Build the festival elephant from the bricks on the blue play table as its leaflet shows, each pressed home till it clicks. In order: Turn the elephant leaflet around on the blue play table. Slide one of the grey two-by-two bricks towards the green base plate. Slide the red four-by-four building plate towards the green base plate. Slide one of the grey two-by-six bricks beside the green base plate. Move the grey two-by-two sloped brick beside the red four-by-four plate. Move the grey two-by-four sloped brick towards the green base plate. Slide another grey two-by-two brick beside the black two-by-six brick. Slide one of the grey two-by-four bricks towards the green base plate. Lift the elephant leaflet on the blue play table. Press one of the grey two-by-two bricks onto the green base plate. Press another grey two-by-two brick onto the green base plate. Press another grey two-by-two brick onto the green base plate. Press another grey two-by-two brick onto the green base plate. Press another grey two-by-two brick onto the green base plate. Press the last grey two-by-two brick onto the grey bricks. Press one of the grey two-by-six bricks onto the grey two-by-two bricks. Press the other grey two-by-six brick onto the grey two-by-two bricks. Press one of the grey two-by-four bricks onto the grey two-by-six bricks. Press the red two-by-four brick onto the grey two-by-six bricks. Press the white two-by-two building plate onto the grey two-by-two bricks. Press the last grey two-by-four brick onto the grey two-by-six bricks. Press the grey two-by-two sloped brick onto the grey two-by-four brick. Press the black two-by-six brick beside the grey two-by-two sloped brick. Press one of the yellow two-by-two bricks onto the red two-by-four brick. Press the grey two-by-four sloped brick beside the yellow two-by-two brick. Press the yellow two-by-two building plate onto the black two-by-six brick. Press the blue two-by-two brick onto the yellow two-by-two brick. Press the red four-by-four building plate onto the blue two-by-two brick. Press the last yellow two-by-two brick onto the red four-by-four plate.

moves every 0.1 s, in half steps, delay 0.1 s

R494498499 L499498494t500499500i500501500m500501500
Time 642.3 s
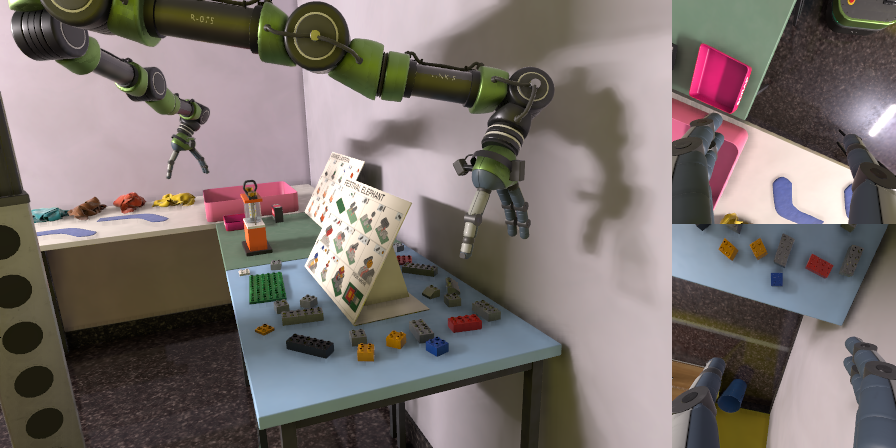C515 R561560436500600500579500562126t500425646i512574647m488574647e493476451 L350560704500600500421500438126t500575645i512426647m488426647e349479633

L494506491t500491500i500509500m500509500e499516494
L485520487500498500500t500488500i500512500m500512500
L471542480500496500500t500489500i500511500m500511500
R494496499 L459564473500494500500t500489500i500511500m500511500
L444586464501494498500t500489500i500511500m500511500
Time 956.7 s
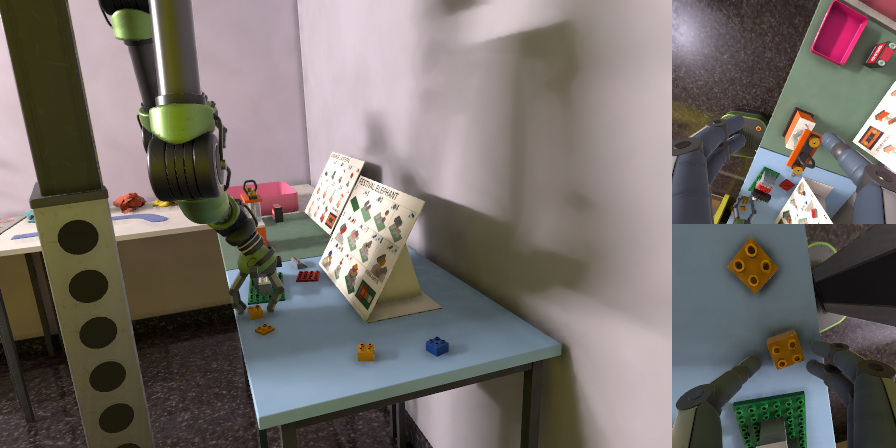C515 R444618510489599498402488485051t500466645i512535646m488533646e440522431 L386532661500600500582500557084t500551646i512450647m488450647e379519577

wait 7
R500490498
R500480498
R500468498
R499460496502498500500
R495458495503486493500
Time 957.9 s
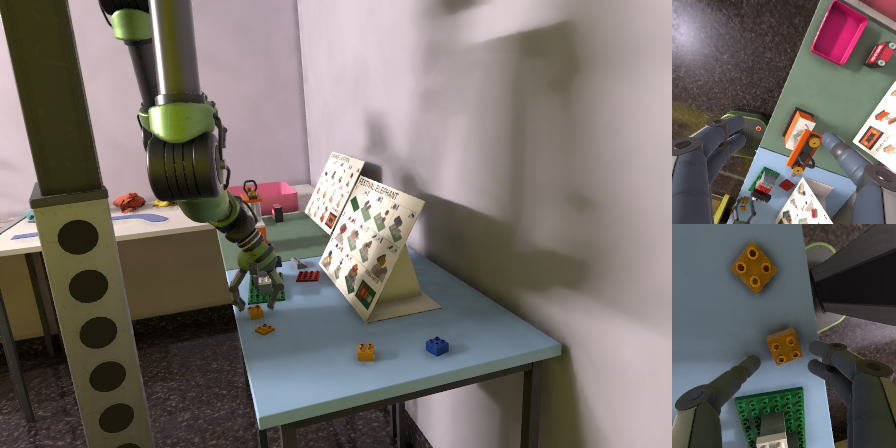C515 R444614510489599498402488485051t500466645i512535646m488533647e440522429 L386532661500600500582500557084t500551646i512450647m488450647e379519577

R492462492503472487500
R492476492503468485500
R494488491503472487500
R495496495503482493500
hold
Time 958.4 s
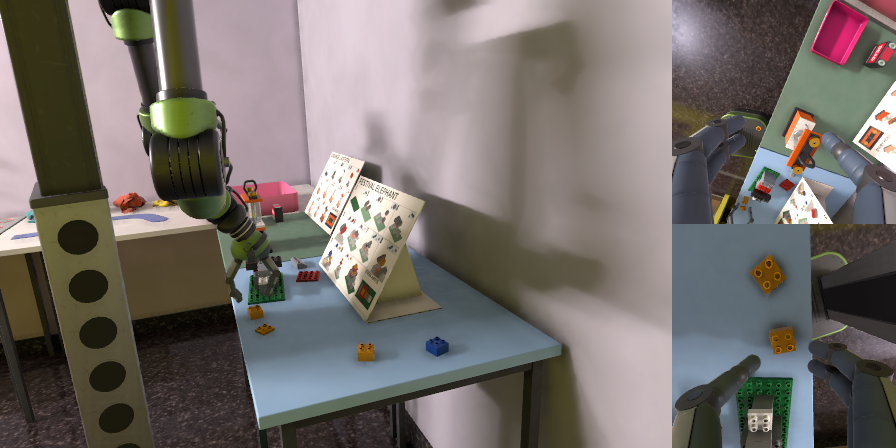C515 R443608509497600499405497468051t500466645i512535646m488533647e444520424 L386532661500600500582500557084t500551646i512450647m488450647e379519577

hold
hold
hold
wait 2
R501522498500496498500t500505500i500495500m500495500
R501544498500494498500
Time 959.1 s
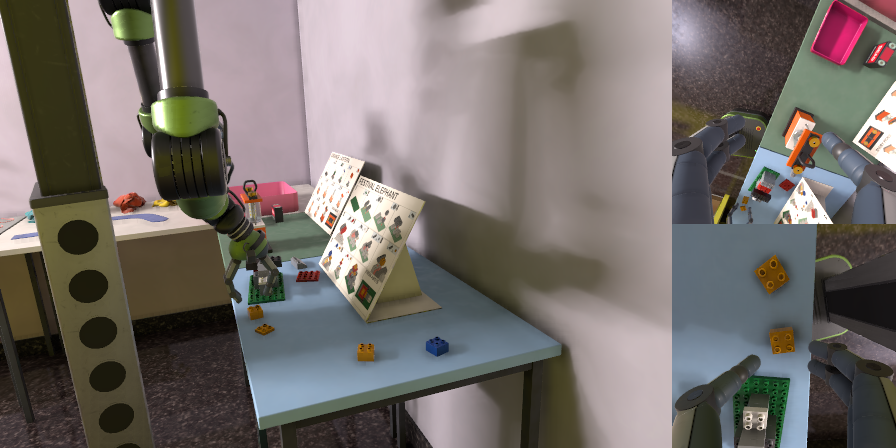C515 R443608509498600499406498465051t500466645i512535646m488533647e444520424 L386532661500600500582500557084t500551646i512450647m488450647e379519577

R501554498t500505500i500495500m500495500
R501544496500496500500t500505500i500495500m500495500
R500526498t500505500i500495500m500495500
R500512498t500505500i500496500m500495500
Rt500505500i500496500m500495500
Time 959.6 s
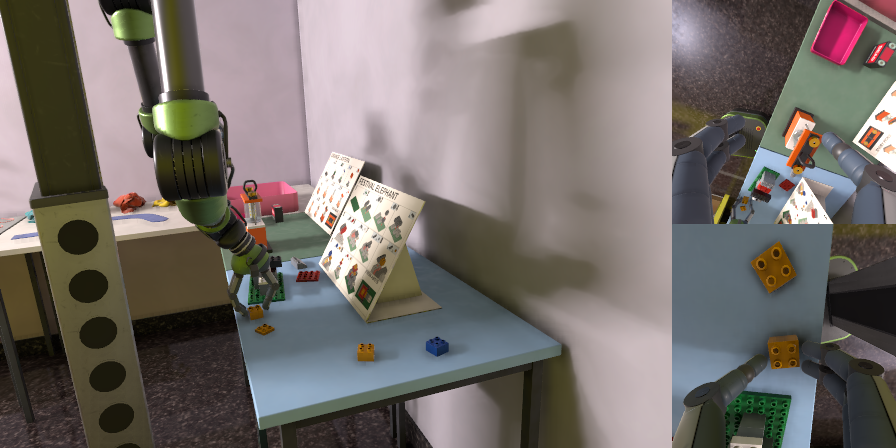C515 R443617509498600499407498462034t500474645i512526646m488525647e443521428 L386532661500600500582500557084t500551646i512450647m488450647e379519577

Rt500505500i500496500m500495500
Rt500505500i500496500m500495500
Rt500499500i500496500m500500499
Rt500505498i500497499m500496498
Rt500515494i500490497m500488496
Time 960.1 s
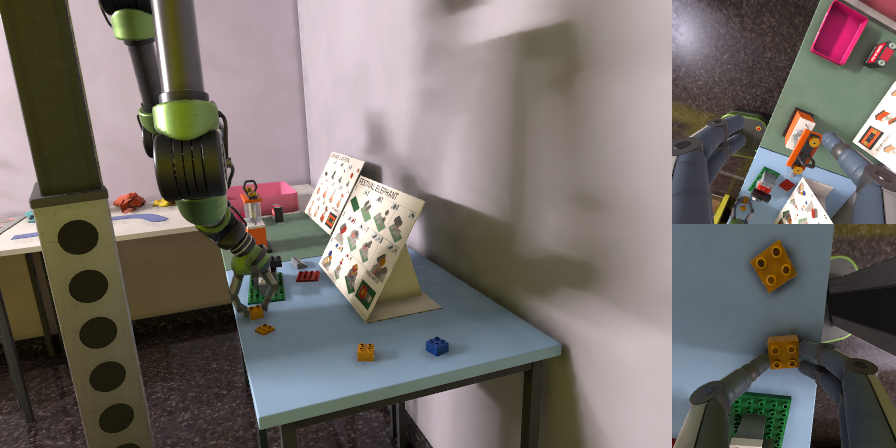C515 R443617509498600499407498462029t500476646i512523647m488523647e443521428 L386532661500600500582500557084t500551646i512450647m488450647e379519577

Rt500524489i500484494m500482494
Rt500525489i500482493m500480493
Rt500520491i500476491m500490497
Rt500517493i500472489m500498500
Ri500469489m500501502
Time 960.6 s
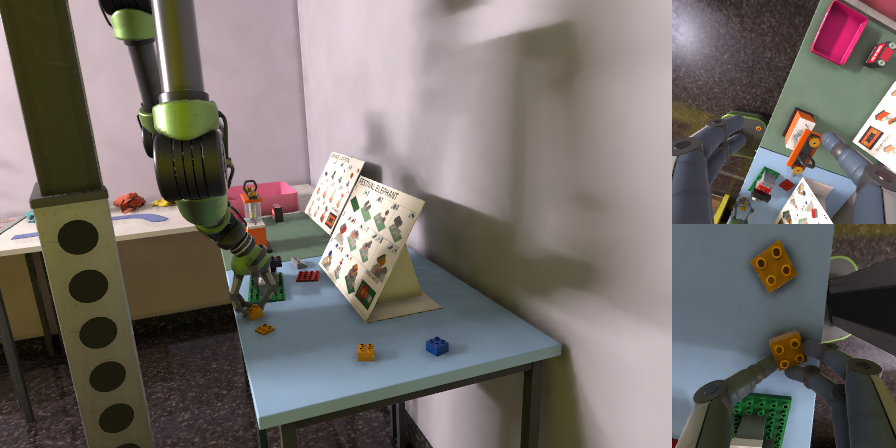C515 R443617509498600499407498462014t500486642i512527647m488507642e443521428 L386532661500600500582500557084t500551646i512450647m488450647e379519577

R500498498
R500490498
R500478498
R499462496
R496448499
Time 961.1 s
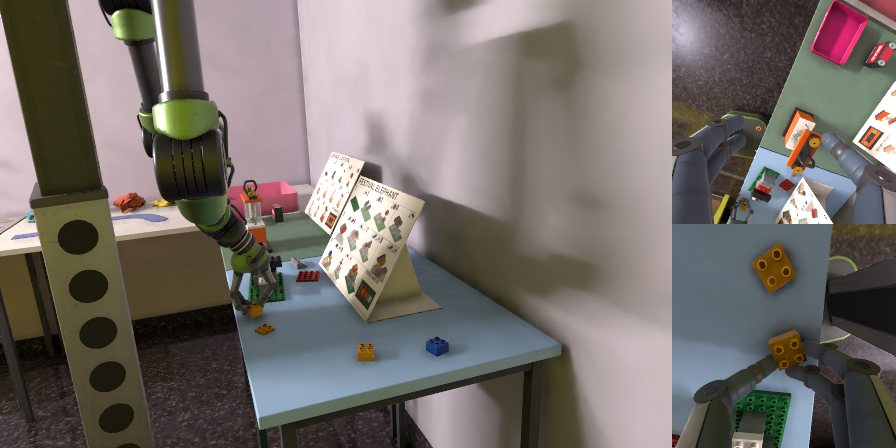C515 R443615509498600499407498462014t500486642i512526647m488508643e443521427 L386532661500600500582500557084t500551646i512450647m488450647e379519577

R478440509500504500500
R461436526500506500500
R450428559499510502500
R455424589499514502500i500469487m500501500
R474428619499516502500
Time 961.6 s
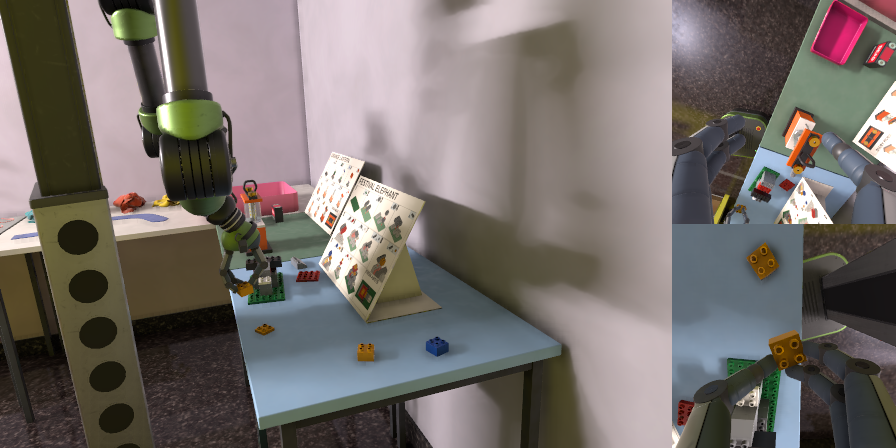C515 R436600517498600499406497467014t500486642i512526647m488508643e444522432 L386532661500600500582500557084t500551646i512450647m488450647e379519577

R499442636499516502500
R522460645499516502500
R536476644499516502500
R538490629500516502500
R534502609500514502500t500516494m500502502
